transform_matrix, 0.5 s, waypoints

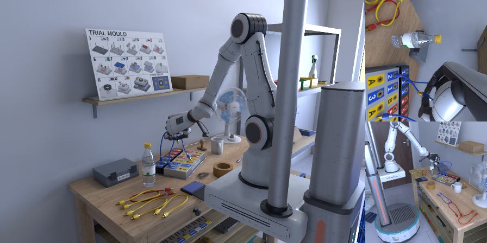R 623 -147 194, 51 -53 -68, 66 75 -8, 0, tips 24 51 155, 26 79 157, 9 64 89, -14 61 79, -31 59 72. Base. Camera -327 843 641, 66 -71 -25, -74 -68 0
matrix: -0.549 0.660 0.513 0.623 0.406 0.747 -0.527 -0.147 -0.730 -0.081 -0.678 0.194; gripper: 0.000; thumb: 0.024 0.051 0.155; index: 0.026 0.079 0.157; middle: 0.009 0.064 0.089; ring: -0.014 0.061 0.079; little: -0.031 0.059 0.072
base: 0.000 0.000 0.000

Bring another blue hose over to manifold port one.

matrix: -0.545 0.656 0.522 0.691 0.404 0.751 -0.523 -0.111 -0.735 -0.075 -0.674 0.138; thumb: 0.028 0.081 0.137; index: 0.033 0.051 0.137; middle: 0.009 0.064 0.088; ring: -0.014 0.062 0.078
